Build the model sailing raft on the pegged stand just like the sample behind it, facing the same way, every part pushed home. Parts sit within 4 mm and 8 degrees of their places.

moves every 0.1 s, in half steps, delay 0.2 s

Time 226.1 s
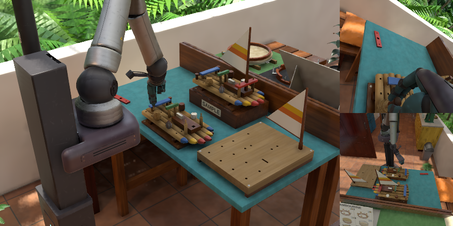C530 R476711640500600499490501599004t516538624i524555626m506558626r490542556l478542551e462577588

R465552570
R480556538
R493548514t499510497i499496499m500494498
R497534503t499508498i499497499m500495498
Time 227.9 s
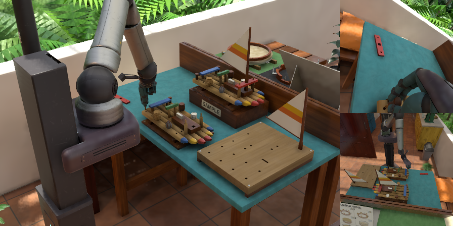C530 R467723658500600500490500599004t515537625i524555626m506558625r490543556l478542551e456590601

R501502492
R504504495
R501508496
R501510498
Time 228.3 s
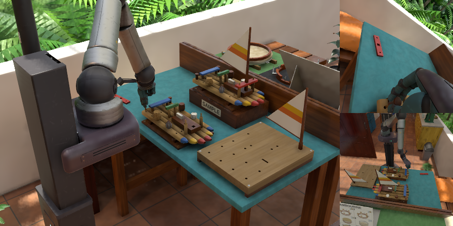C530 R467724657505600506489494599004t515537625i524555626m506558625r490543556l478542551e449592603

R499510497
hold
hold
R501500498
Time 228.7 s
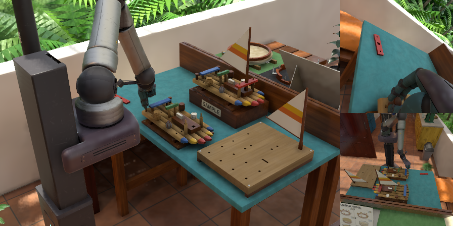C530 R467726657505600507490494599004t515537625i524555626m506558625r490543556l478542551e448594604

hold
hold
R499506497
R499512497
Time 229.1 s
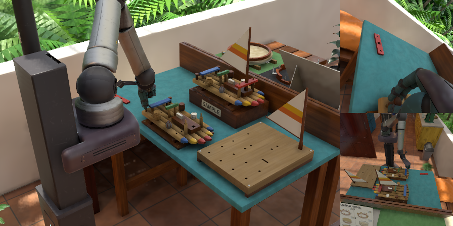C530 R467726657505600507490494599004t515537625i524555626m506558625r490543556l478542551e448594604

R499518497
R501518498
R501514498
hold
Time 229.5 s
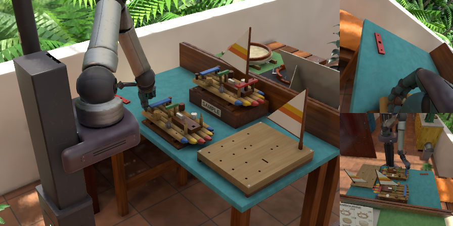C530 R467728657505600506490494599004t515537625i524555626m506558625r490543556l478542551e448596605

hold
hold
Rt499507498i500498499m500496498
Rt500502500i500499500m500499500
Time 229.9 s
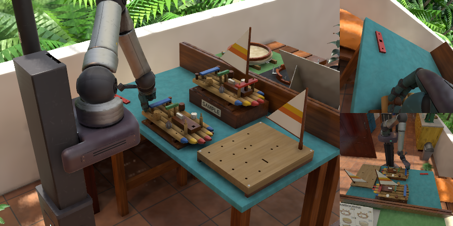C530 R467730657505600507490494599004t515537625i524555625m506558625r490543556l478542551e448597606

Rt500499500i500501500m500501500
Rt500497500i500503500m500503500
Rt500495500i500505500m500505500
Rt500482499i500519500m500517499r500498504l501498502
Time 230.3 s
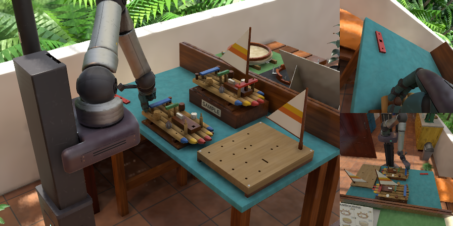C530 R467730657505600507490494599007t515536625i524556626m506560626r490543556l478542551e448598606

Rt500484500i499517500m500515500r500499504l501498505
Rt500489500i499512500m500509500r500498507l500499504
Rl500499503
Rr500500504l500500502
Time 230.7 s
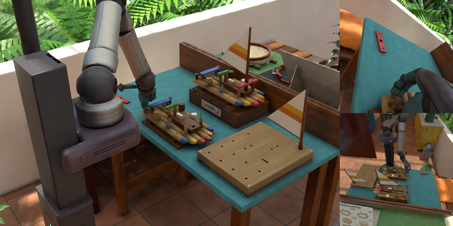C530 R467730657505600507490494599037t515521625i524573626m506574625r490542559l479540554e448598606

Ri500499500r500500502
Rr500500502l500500502
hold
Rr500500502l500500502
hold
Rl501500501
R499496497
R499488497r500499500
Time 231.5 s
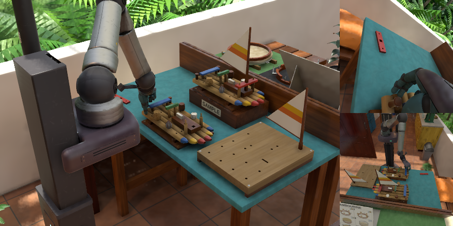C530 R467730657505600507490494599039t515520625i523573626m506574625r490541566l478540559e448598606

R498476499l500500501e494482492
R493460508500502500500e491470484
R484452522500506500500e483466481
R464466553499520502500e456484491
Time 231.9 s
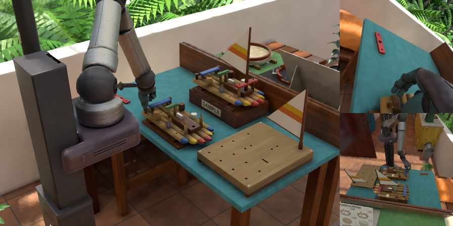C530 R467728657505600507490494599039t515520625i523573626m506574625r490540566l479539559e448596605

R446488583497538501500
R429510611497556503500
R418522626496570505500
R409528631497578508500
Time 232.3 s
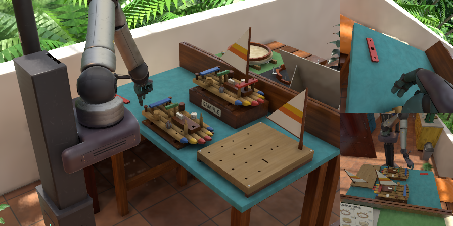C530 R462724666505600505503495600039t515520625i523573626m506574625r490540566l479539560e442593604

R404528634497580508500
R403526631500578506500
R406524624500570506500e405660505
R417528604501554504500e456650510
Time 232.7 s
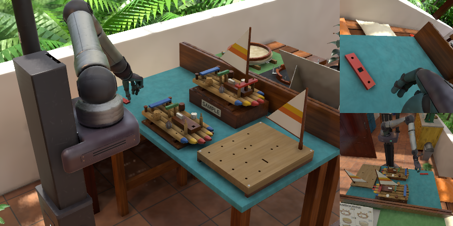C530 R449728688502600501545498589039t515520625i523573626m506574625r490540566l479539560e419608607

R433532583501536503500
R457534551502520501500
R476532526
R490520509
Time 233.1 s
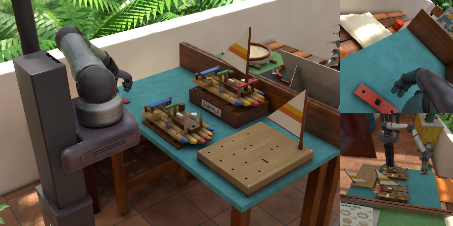C530 R435734706500600500569500572039t515520625i523573626m506574625r490540566l479539560e409635609

R497510501
R501502498500500500500
hold
hold
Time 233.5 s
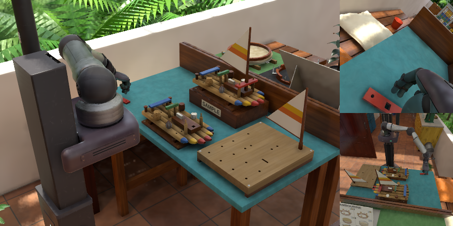C530 R434737708500600500570500571039t515520625i523573626m506574625r490540566l479539560e409640609

R499498497
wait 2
R499504497
R499510497
R499522496
R499528496
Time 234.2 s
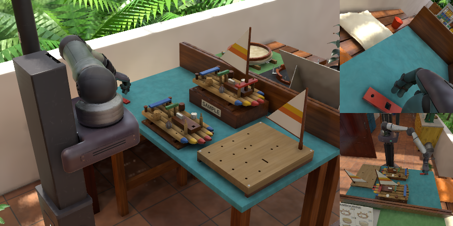C530 R434737708500600500570500571039t515520625i523573626m506574625r490540566l479539560e410641609

R501530496
R501524496
R501514498
hold
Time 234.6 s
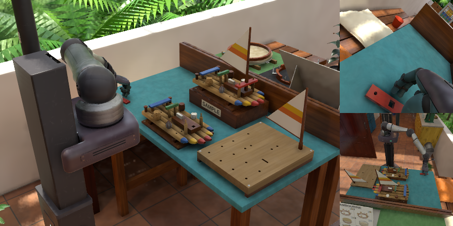C530 R434741707500600500571500571039t515520625i523573626m506574625r490540566l479539560e411644609

Rt500501499
hold
Ri501500500
R499504496
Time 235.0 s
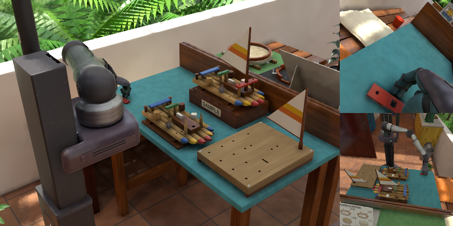C530 R434743708500600500570500571038t515520624i523573626m506574625r490540566l479539560e411645610

Rt500504500i501495500m500495500
hold
Rt500504500i500494500
Rt500504500i500493500m500495500
Rt500504500m500495500
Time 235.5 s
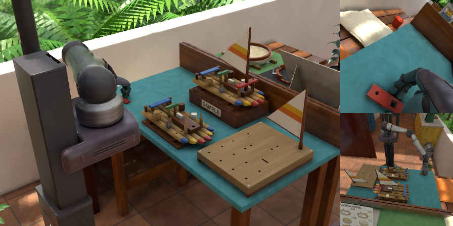C530 R434743708500600501571499571032t515523624i524571626m506569625r490540566l479539560e411645609

Rt500504500i499492499m500495500
Rt500504500i499492499m500495500
Rt500499500i499492499m501500500
Rt500501499i500498499m500498499
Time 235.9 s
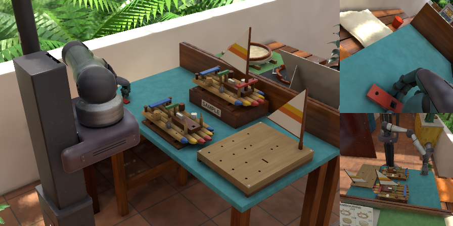C530 R434743708500600501571499571024t515526624i524566626m506565626r490540566l479539560e411645609

Rt501507498i499496498m500496498r500501499l500500498
Rt501514497i499495498m500494498r500500497
Rt502516496i499493498m500494497l501500497
R501498496t502515497m500494498r500500497
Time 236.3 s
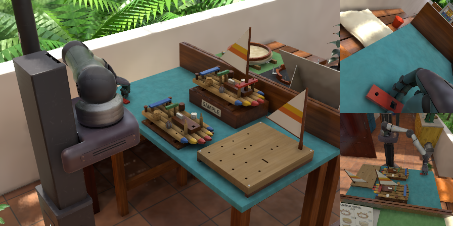C530 R434743708500600500570500571022t515526624i524564625m506564625r490540565l478539559e411645609

R501488496t502514497r500500497l501501497
R505468491r500500497
R512442485r500500497l500500498
R530424464500494500500r500500497l500500498
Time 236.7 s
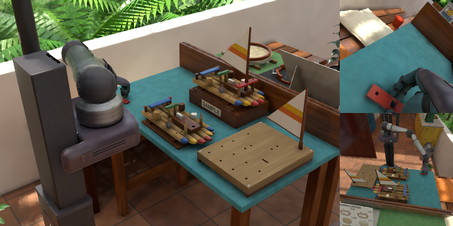C530 R434742708500600500570500571021t515527624i524564625m506564625r490540562l479540556e411645609

R553416438500486500500
R580422411500474500500r500501497l500501498
R598434390500460500500
R607446376498448499500
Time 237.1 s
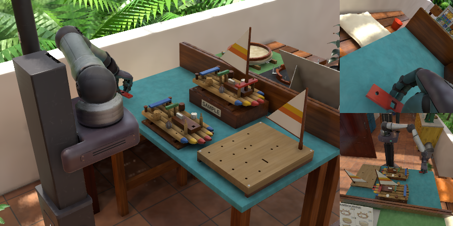C530 R440731702500600500567500574021t515527624i524564625m506564625r491540559l479540553e408631608

R609454371498440499500r499501499l500501498
R607456370500438500500
R603456375500436500500
R599456380502438501500r500502499e732406437
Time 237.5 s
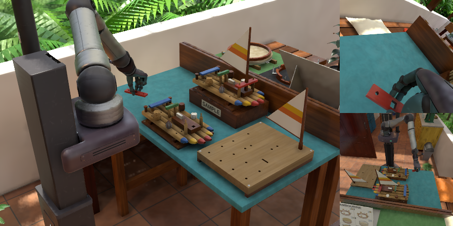C530 R458722683500600500544500590021t515527624i524564625m506564625r490541557l478541552e422604606

R593456391501442503500e716430423
R587460397501446503500e694450411
R579466407499452502500e678468403
R571472417499458502500e668486396
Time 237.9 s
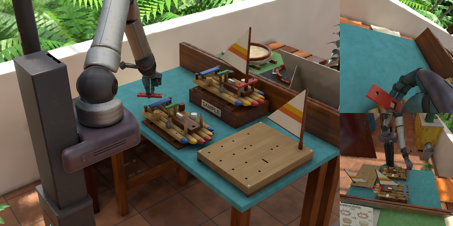C530 R474715664500600500512500599021t515527624i524564625m506564625r490543556l478542551e457587598

R568474426500464500500e641494399
R569474429500466500500e591490422
R583470415500458500500e544480441
R594466395498448499500
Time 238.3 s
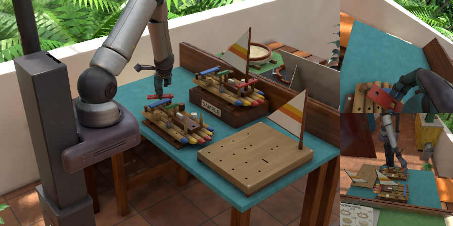C530 R487710650500600501485499599021t515527624i524564625m506564625r490543556l478542551e487582579

R605464376497442501500
R609466369496442501500
R608480373496450501500
R600498384497462501500
